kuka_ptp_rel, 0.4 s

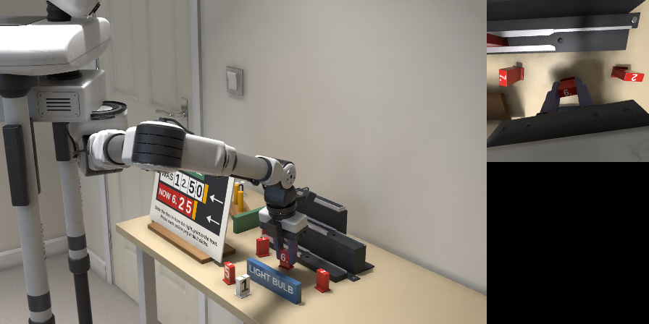R joints 63 108 -107 121 -83 57 4, 675 -17 47, 11 14 -99, 77 -64 -1, 29. Torso joints 673. Base. Camera 617 -1460 753, -3 95 -31, 100 3 0

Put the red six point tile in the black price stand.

PTP_REL {A1 -8.79, A2 0.29, A3 1.05, A4 -9.87, A5 3.07, A6 2.65, A7 8.14}
GRIP(0.1)
